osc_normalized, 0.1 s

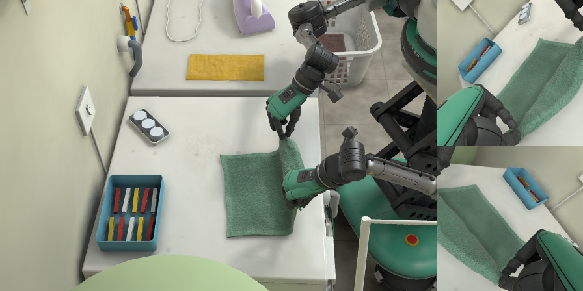R 554 78 94, -1 1 -100, 100 6 -1, 0, tips 16 39 125, 16 54 126, 6 45 63, -10 43 56, -22 42 51. L 608 290 93, 0 1 -100, -81 59 0, 0, tips 16 -39 123, 17 -55 124, 7 -45 62, -10 -43 56, -22 -42 51. Camera 965 990 1166, -17 -65 -74, -95 32 -7

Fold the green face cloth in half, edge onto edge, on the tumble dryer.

[0.036, -0.007, 0.008, 0.000, 0.000, 0.000, 0.99, 0.000, 0.000, 0.000, 0.000, 0.000, 0.000, 0.000, 0.000, 0.000, 0.000, 0.000, 0.000, 0.000, 0.000, 0.000, 0.035, -0.006, 0.006, 0.000, 0.000, 0.000, 1.00, 0.000, 0.000, 0.000, 0.000, 0.000, 0.000, 0.000, 0.000, 0.000, 0.000, 0.000, 0.000, 0.000, 0.000, 0.000]
